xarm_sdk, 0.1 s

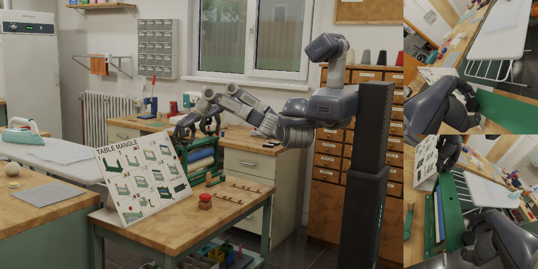R 676 -147 212, -1 -1 -100, 64 76 -1, 39, tips 15 19 124, 24 74 125, 6 74 125, -10 40 65, -21 39 59. L 641 106 212, -1 0 -100, -65 -76 1, 39, tips 16 -20 124, 24 -74 126, 6 -74 125, -10 -40 64, -21 -39 59. Base. Camera -436 1483 644, 57 -79 -22, -81 -59 3
right.set_servo_cartesian([676.3, -147.3, 211.7, -179.5, 0.0, 139.9])
right.set_gripper_position(350)
right.move_thumb(14.7, 19.3, 124.4)
right.move_index(23.5, 73.6, 125.3)
right.move_middle(6.3, 73.9, 125.4)
right.move_ring(-9.7, 39.9, 64.6)
right.move_little(-21.5, 38.7, 59.4)
left.set_servo_cartesian([641.0, 105.7, 212.3, 179.5, 0.5, -40.3])
left.set_gripper_position(341)
left.move_thumb(15.6, -20.2, 124.0)
left.move_index(24.1, -73.9, 125.8)
left.move_middle(6.1, -73.6, 125.4)
left.move_ring(-10.0, -40.1, 64.0)
left.move_little(-21.3, -38.9, 59.0)
base.move(0.0, 0.0, 0.0)

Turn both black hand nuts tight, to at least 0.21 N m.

right.set_servo_cartesian([675.9, -145.7, 211.1, -180.0, -0.1, 149.7])
right.set_gripper_position(354)
right.move_thumb(14.9, 19.4, 124.4)
right.move_index(23.5, 73.3, 125.3)
right.move_middle(6.3, 74.5, 125.3)
right.move_ring(-9.7, 40.0, 65.7)
right.move_little(-21.0, 38.9, 59.5)
left.set_servo_cartesian([641.2, 107.6, 212.8, 179.8, 0.5, -30.1])
left.set_gripper_position(340)
left.move_thumb(15.4, -20.3, 124.0)
left.move_index(24.0, -73.8, 125.9)
left.move_middle(6.1, -73.5, 125.5)
left.move_ring(-10.0, -40.1, 65.3)
left.move_little(-21.1, -39.4, 58.4)
base.move(-0.1, 0.0, 0.0)
